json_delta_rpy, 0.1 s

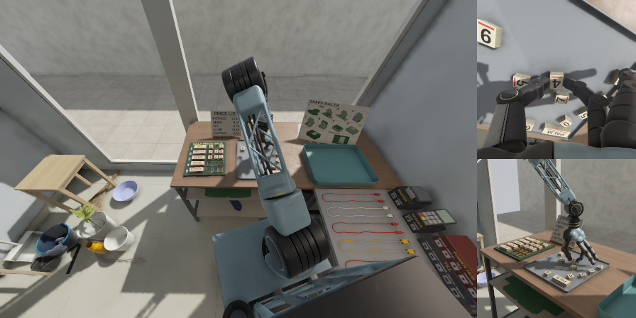R 709 -199 43, 0 -4 -100, 5 -100 4, 23, tips 0 -24 176, 30 115 165, 0 22 178, -30 115 165. Camera 13 181 908, 60 -18 -78, -29 -96 0

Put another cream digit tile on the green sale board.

{"arm": {"position": {"x": 0.0, "y": 3.0, "z": 10.4}, "rotation": {"roll": 0.0, "pitch": -0.1, "yaw": 1.0}, "grip": 0.05, "index": {"index_x": 0.0, "index_y": -1.9, "index_z": 2.0}, "ring": {"ring_x": 0.0, "ring_y": -2.9, "ring_z": 1.0}}}
